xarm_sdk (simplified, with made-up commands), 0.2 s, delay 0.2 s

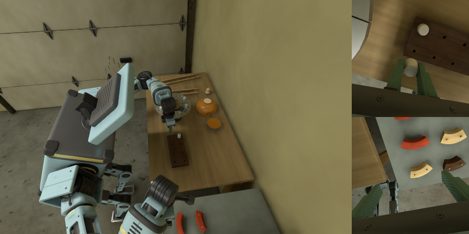R 420 -362 1025, 1 0 -100, 0 -100 0, 110. L 486 125 916, 0 -1 -100, 13 -99 1, 23. Base. Camera 429 -549 1769, 10 66 -74, 99 -15 0
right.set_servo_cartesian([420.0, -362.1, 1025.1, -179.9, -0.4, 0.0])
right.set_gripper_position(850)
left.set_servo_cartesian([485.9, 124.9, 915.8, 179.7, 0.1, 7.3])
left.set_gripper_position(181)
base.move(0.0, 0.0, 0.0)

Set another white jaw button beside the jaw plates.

right.set_servo_cartesian([419.9, -362.1, 1025.2, -179.9, -0.4, 0.0])
left.set_servo_cartesian([489.4, 191.4, 977.8, 179.7, 0.1, 7.2])
left.set_gripper_position(10)
base.move(0.0, 0.1, 0.0)
